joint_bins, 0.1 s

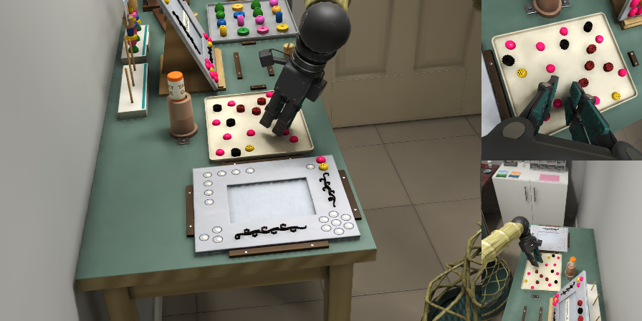R joints 121 29 71 129 87 82 -64, 587 -15 854, 40 -14 -91, -32 -95 1, 23. Torso joints 423. Camera 409 1018 1510, 20 -79 -58, -98 -20 -6

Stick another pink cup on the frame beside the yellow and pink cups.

128 128 128 128 128 128 128 53 128
